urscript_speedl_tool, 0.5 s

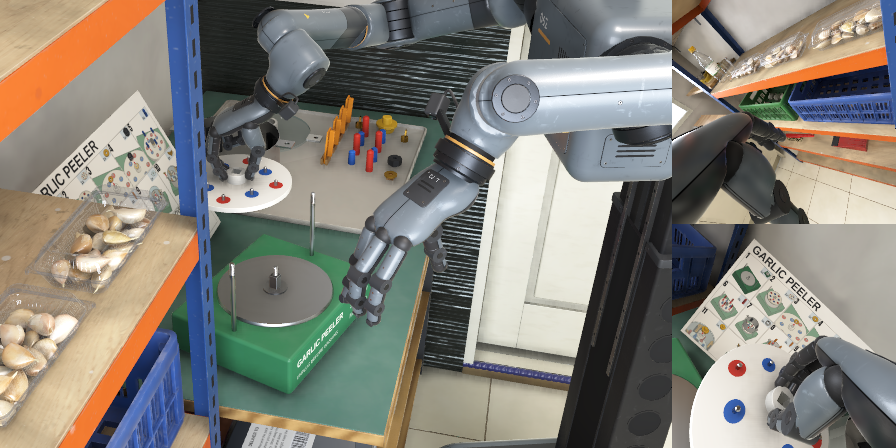R -142 734 1294, 0 100 0, -99 0 11, 25, tips 16 25 123, 25 66 124, 6 67 124, -13 42 57. L 86 573 783, 0 100 0, 81 -1 59, 96, tips 17 13 122, 29 -106 123, 6 -107 125, -18 -107 121. Base. Camera 958, 2 54 84, 100 -3 0

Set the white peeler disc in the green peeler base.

speedl(in_tool([0.188, -0.125, 0.077, 0.01, 0.00, 0.40]), a=5) # right
rq_move(229) # right
set_thumb([0.000, 0.000, 0.000]) # right
set_index([0.000, 0.000, 0.000]) # right
set_middle([0.000, 0.000, 0.000]) # right
set_ring([0.000, 0.000, 0.000]) # right
speedl(in_tool([0.000, 0.000, 0.000, 0.00, 0.00, 0.00]), a=5) # left
rq_move(0) # left
set_thumb([0.000, 0.000, 0.000]) # left
set_index([0.000, 0.000, 0.000]) # left
set_middle([0.000, 0.000, 0.000]) # left
set_ring([0.000, 0.000, 0.000]) # left
set_base([0.000, 0.000, 0.000])
